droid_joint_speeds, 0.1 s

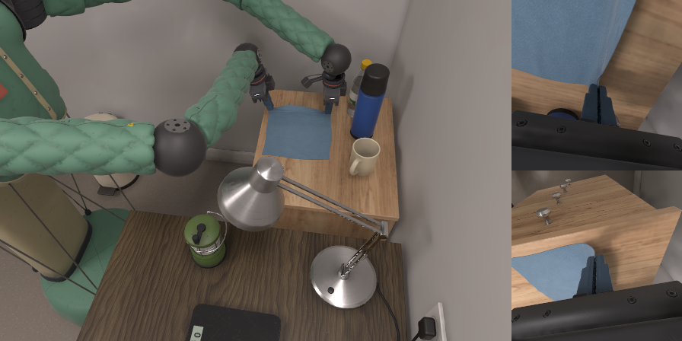R joints 81 -10 -105 76 64 -73 92, 713 383 816, 31 4 -95, -4 100 3, 2. L joints 77 45 -94 75 82 -76 34, 912 391 813, 0 3 -100, -4 100 3, 2. Torso joints 702. Camera 864 -566 1736, -13 58 -80, 99 16 -5

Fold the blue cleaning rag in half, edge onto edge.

[0.09, 0.20, 0.05, 0.26, 0.04, 0.07, 0.07, 1.00, 0.10, -0.05, -0.04, 0.14, -0.12, -0.09, 0.21, 0.99, -0.014]
